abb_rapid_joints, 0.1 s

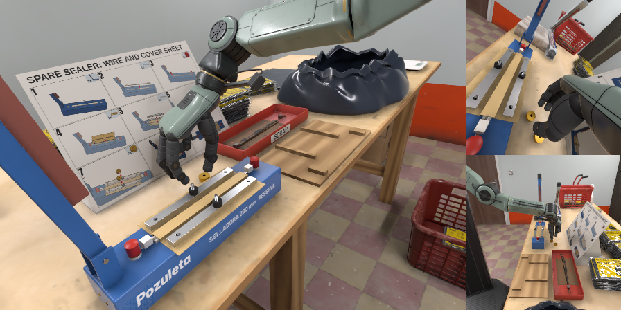R joints -68 40 40 37 -69 -79, 210 642 55, 0 0 -100, -72 69 0, 36, tips 19 28 148, 31 84 150, 8 84 150, -14 48 80. Torso joints 759. Base. Camera -239 406 352, 83 28 -48, 27 -96 -9
MoveAbsJ [-67.9,39.6,39.7,36.8,-68.5,-79.2], vmax, fine, tool0;
g_MoveTo 36.4;
Set_thumb [19.2,28.2,148.3];
Set_index [30.9,83.7,149.9];
Set_middle [8.2,83.8,150.4];
Set_ring [-13.8,48.3,80.1];
Set_torso [758.9];
Set_base [0.0,0.0,0.0];

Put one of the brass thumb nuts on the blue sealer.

MoveAbsJ [-68.0,39.2,39.4,37.0,-67.9,-79.6], vmax, fine, tool0;
g_MoveTo 36.6;
Set_thumb [19.3,27.6,148.3];
Set_index [30.9,83.5,149.9];
Set_middle [8.1,83.7,150.4];
Set_ring [-13.8,48.3,80.2];
Set_base [0.1,-0.1,0.0];
